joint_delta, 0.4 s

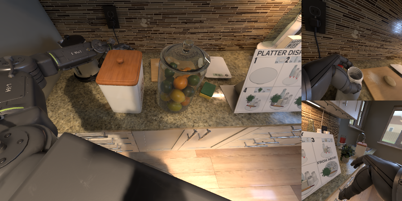R joints 110 101 -108 99 59 -41 68, 496 -585 205, 51 17 -84, 63 -74 23, 74, tips 12 -4 105, 20 82 105, 5 83 105, -8 34 55, -18 32 50. L joints 76 64 -91 76 -49 18 -162, 653 334 126, 29 -77 -57, -94 -35 0, 40, tips 13 -12 104, 20 -63 105, 5 -65 105, -8 -34 55, -18 -32 50. Torso joints 780. Base. Head 20 55. Camera 120 24 529, 53 19 -82, 34 -94 0

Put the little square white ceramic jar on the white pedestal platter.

Rt500500500i500500500m500500500r500500500l500501499 L511503493505492502512483t501478495i500510497m499514496r500500496l501499496 B500500500
